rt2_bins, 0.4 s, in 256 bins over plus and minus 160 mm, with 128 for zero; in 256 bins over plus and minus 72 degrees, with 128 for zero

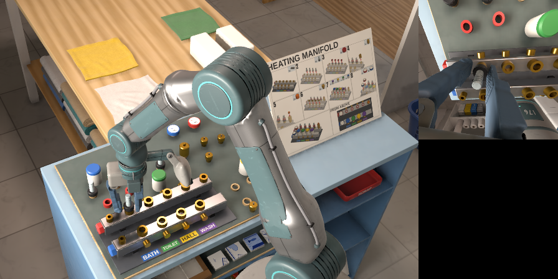R 466 175 81, -1 1 -100, -34 -94 0, 32. Base. Camera -330 502 1172, 59 -40 -70, -52 -85 5

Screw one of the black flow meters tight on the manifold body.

0 134 129 127 128 128 179 203 128 128 128
